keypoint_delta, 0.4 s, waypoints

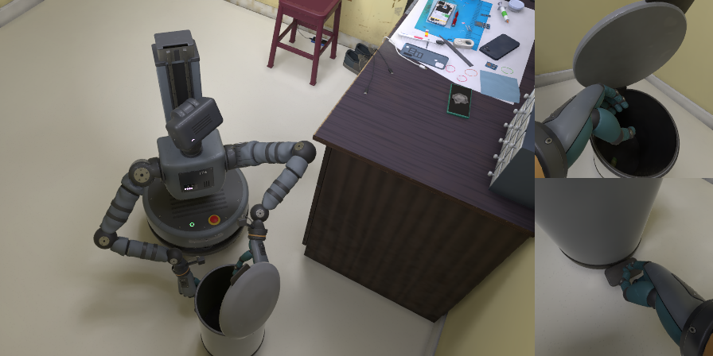R -170 1735 709, 41 87 28, 3 29 -96, 0, tips 33 78 95, 29 110 121, 5 40 64, -10 37 59, -22 37 54. L -11 1369 596, -57 68 -47, -62 2 78, 40, tips 15 -19 125, 21 -74 125, 4 -74 125, -12 -74 122, -27 -75 109. Camera 1774, 4 80 59, 100 -5 0

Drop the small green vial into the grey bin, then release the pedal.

R500507501497498507496499508t501500500i496493503m500500500r500500500l500500500 L501498506499501502506501496t500504500i500495500m500495500r500495500l500494500
